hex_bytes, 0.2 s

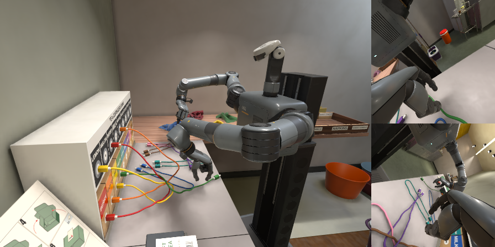R -33 389 1138, -34 90 -26, 38 -12 -92, 12, tips 17 26 124, 25 67 125, 6 43 74, -13 40 67. L 75 498 720, 0 100 -1, -97 0 -24, 13, tips 16 -26 123, 25 -67 125, 6 -44 75, -13 -40 67. Base. Camera 567, 0 33 94, 100 -1 0

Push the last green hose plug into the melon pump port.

800800800800800800DDC8008008008008008008008008008008008007997CF837802800911DD4800800800800800800800800800800800800800800800
